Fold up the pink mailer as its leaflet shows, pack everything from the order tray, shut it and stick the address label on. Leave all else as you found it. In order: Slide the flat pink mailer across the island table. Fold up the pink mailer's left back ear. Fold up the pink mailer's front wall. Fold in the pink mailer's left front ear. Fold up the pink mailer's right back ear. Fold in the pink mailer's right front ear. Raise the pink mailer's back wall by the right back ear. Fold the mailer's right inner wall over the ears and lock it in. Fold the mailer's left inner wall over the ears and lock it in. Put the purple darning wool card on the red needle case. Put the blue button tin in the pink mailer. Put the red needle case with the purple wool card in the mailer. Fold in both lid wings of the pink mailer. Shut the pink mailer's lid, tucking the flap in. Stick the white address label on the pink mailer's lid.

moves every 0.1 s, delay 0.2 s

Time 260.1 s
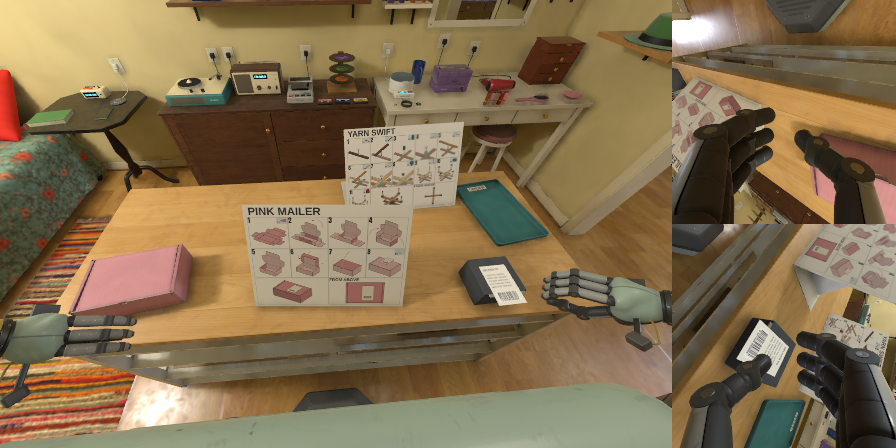C550 R627630307436564543447423536025t500478645i523521646m500521646r477521646e647546211 L395631286555579526417555508021t500520645i523482646m500482647r477482646e367557196 E495550

hold
hold
hold
Re501490503
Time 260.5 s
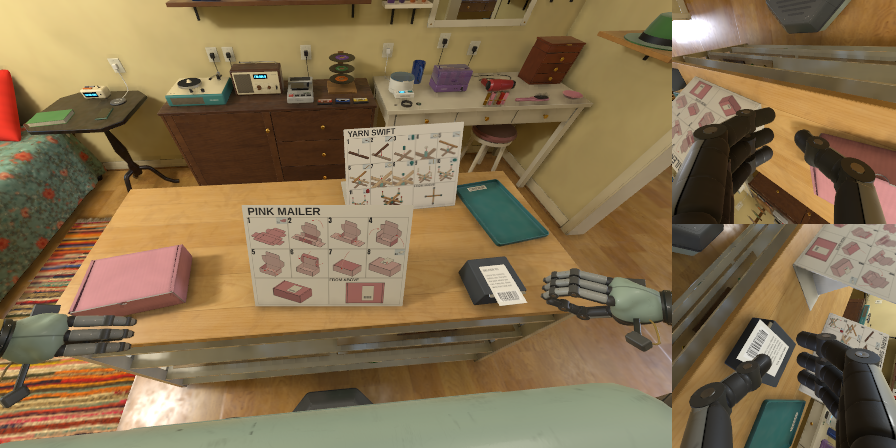C550 R627630307436564543447423536025t500478645i523521646m500521646r477521646e646546211 L395631286555579526417555508021t500520645i523482646m500482647r477482646e367557196 E495550

Re501483506
Re501481508
Re501481508
Re500482511
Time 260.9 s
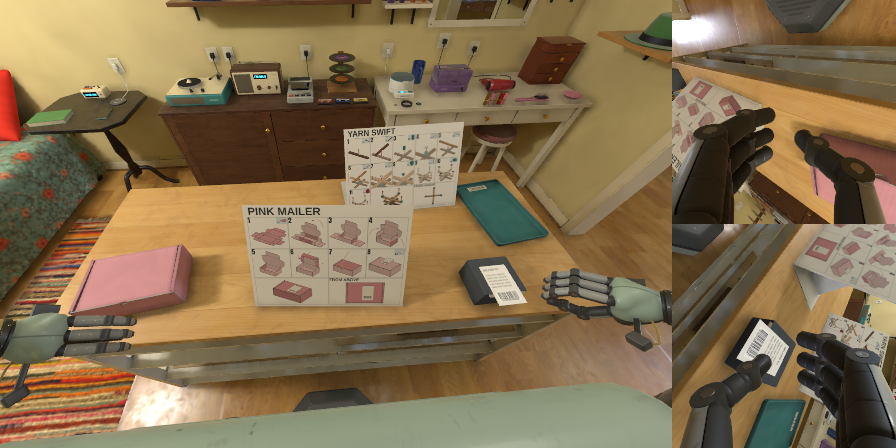C550 R627630307436564543447423536025t500478645i523521646m500521646r477521646e647542213 L395631286555579526417555508021t500520645i523482646m500482647r477482646e367557196 E495550

Re500483510
R499501500e500484511
Re500484512
Re500486513
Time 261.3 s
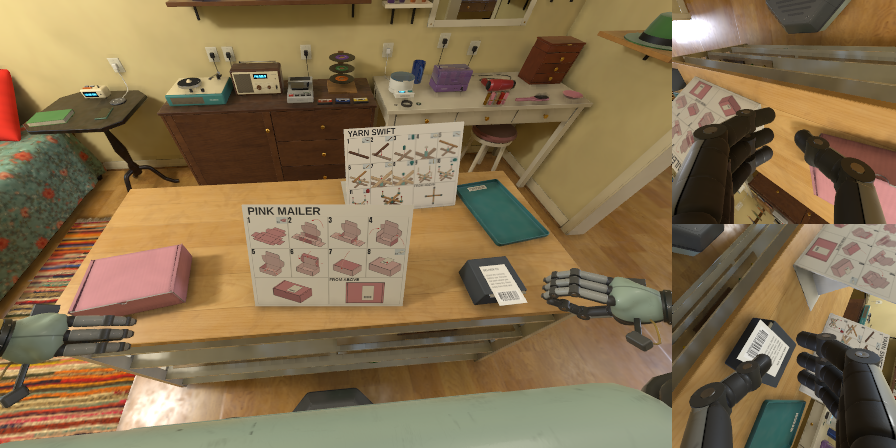C550 R627630307436564543447423536025t500478645i523521646m500521646r477521646e647534217 L395631286555579526417555508021t500520645i523482646m500482647r477482646e367557196 E495550

R500501500e499485513
Re499486514
Re499488514
R500501499e499488515
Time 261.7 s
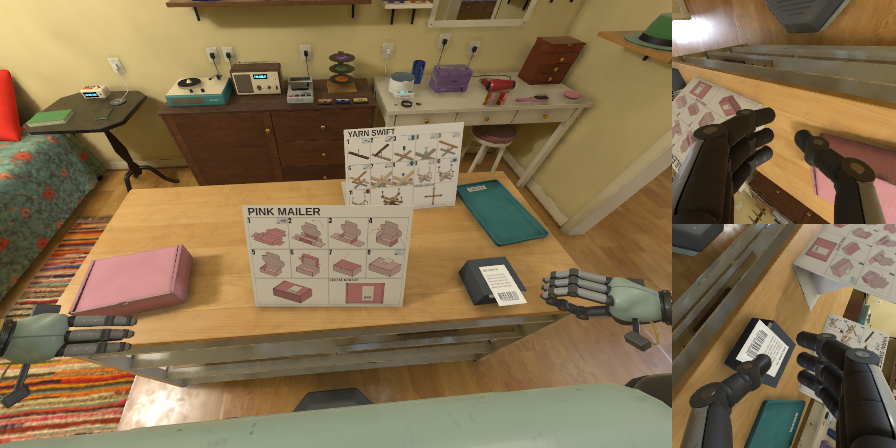C550 R627630307436564543447423536025t500478645i523521646m500521646r477521646e647527223 L395631286555579526417555508021t500520645i523482646m500482647r477482646e367557196 E495550

Re499489516
R500501500e499490516
Re498490517
Re498491517
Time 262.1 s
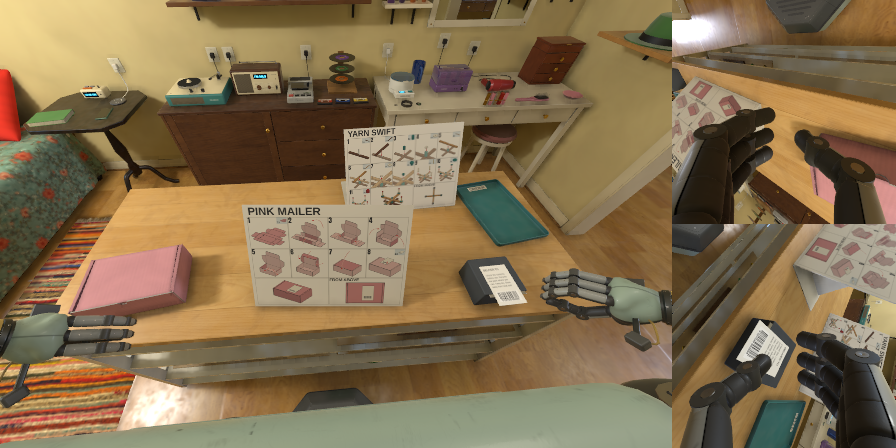C550 R627630307436564543447423536025t500478645i523521646m500521646r477521646e646522229 L395631286555579526417555508021t500520645i523482646m500482647r477482646e367557196 E495550

Re498492518
R500501500500500500500e498493518
Re498494519
R500502499e498495519
